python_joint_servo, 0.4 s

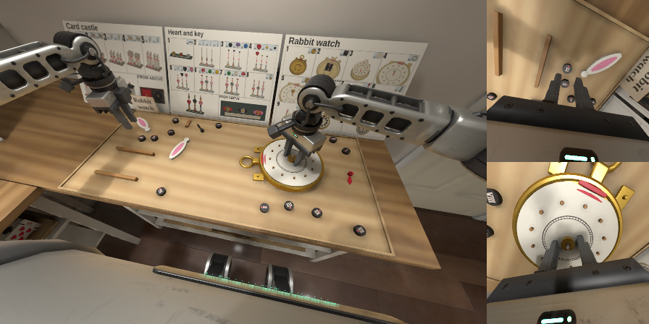R joints 77 27 -87 95 -102 89 -65, 446 -81 48, 1 0 -100, 73 68 0, 35. L joints 78 67 -79 78 -95 89 108, 469 456 90, 0 0 -100, 99 14 0, 26. Torso joints 355. Base. Head 10 53. Camera 113 13 439, 59 10 -80, 17 -98 0
right.servo_j([1.344, 0.470, -1.511, 1.656, -1.782, 1.546, -1.136])
right.gripper.move(0.035)
left.servo_j([1.360, 1.173, -1.375, 1.363, -1.652, 1.553, 1.893])
left.gripper.move(0.026)
torso.move(0.355)
base.move(0.000, 0.000, 0.000)
head.move(0.175, 0.928)

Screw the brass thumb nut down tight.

right.servo_j([1.350, 0.470, -1.519, 1.656, -1.775, 1.539, -1.290])
